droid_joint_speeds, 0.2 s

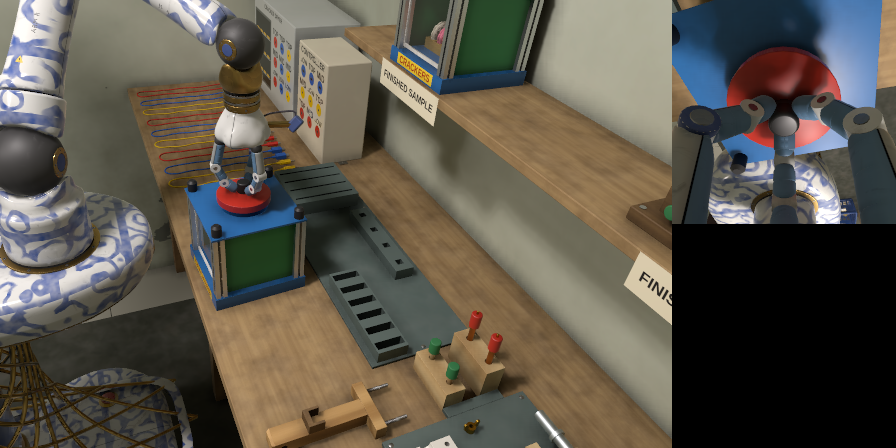R joints -66 35 -97 122 38 68 82, 392 -61 196, 0 0 -100, -65 -76 0, 17, tips 0 -16 146, 13 8 146, -15 9 146. Torso joints 471. Base. Camera 168 -888 737, 36 72 -59, 91 -40 7

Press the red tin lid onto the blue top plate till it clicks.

[0.11, 0.02, 0.15, 0.05, 0.07, -0.11, -0.04, 0.99, 0.000, 0.000, 0.000, 0.000, 0.000, 0.000, -0.004, -0.003, 0.005, -0.001, 0.000, 0.000, 0.00]
